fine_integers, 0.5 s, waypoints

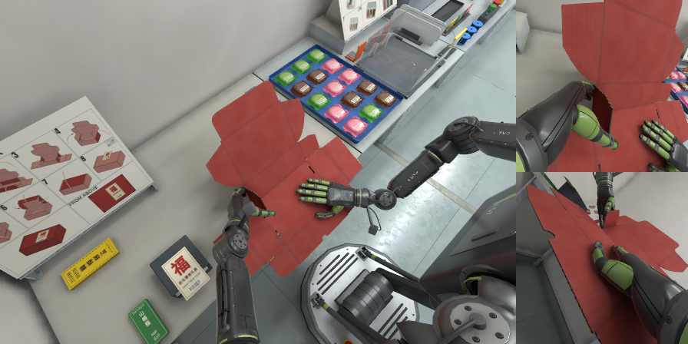R 396 32 725, 57 32 -75, 47 63 62, 48, tips 70 89 70, 27 144 96, 4 159 95, -18 146 96, -40 123 85. L 482 217 861, -8 -79 -60, -99 -2 16, 96, tips 13 10 123, 20 -111 122, 4 -107 125, -12 -107 122, -28 -105 102. Base. Camera 249 422 1597, 37 -31 -87, -64 -77 0
39644,3183,72489,9278,24104,7479,4781,7008,8871,6998,2677,14405,9616,436,15898,9484,-1787,14608,9583,-3988,12300,8526,48244,21741,86070,17102,-15536,6808,9600,1292,974,12350,1960,-11099,12180,394,-10655,12538,-1249,-10693,12159,-2806,-10452,10200,0,0,0

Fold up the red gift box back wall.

37858,2590,71007,10828,26687,5421,4468,7149,8640,7186,2850,13378,10634,435,16120,9080,-1527,13771,10477,-3990,11979,8887,47892,21401,82164,16683,-17709,9566,8982,1478,1190,12322,2258,-10062,12611,388,-10688,12560,-1243,-10622,12160,-2781,-10438,10193,60,15,-10
